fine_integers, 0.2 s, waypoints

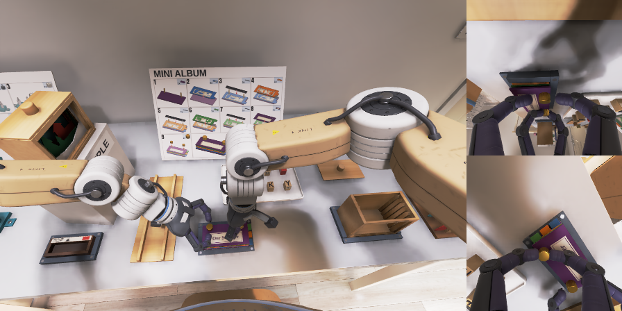R 315 -35 22, 0 0 -100, -79 61 0, 12, tips 0 -15 130, 0 13 131. L 313 46 22, 1 -58 -82, 100 2 -1, 33, tips 0 25 130, 0 -25 130. Base. Camera 93 -2 602, 63 -3 -77, -5 -100 0
31452,-3475,2156,-13882,28170,50,1190,0,-1505,12979,0,1345,13060,31302,4643,2235,18436,18926,-5925,3272,0,2462,12984,0,-2470,13003,0,0,0

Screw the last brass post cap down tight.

31457,-3570,2136,-6351,30760,26,0,0,-960,12611,0,385,12485,31190,4765,1638,18461,18929,-5823,3928,0,2468,13022,0,-3020,13513,-2,-3,0
